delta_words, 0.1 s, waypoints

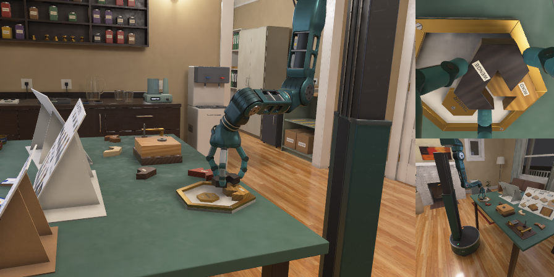R 61 328 1050, 1 100 1, 78 0 -63, 74, tips 0 -29 153, 46 27 153, -46 27 153. Base. Camera 386, 1 20 98, 100 -3 0

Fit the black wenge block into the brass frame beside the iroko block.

R down 4 cw 1 close 15t500505498i494496500m506497500 B500500500
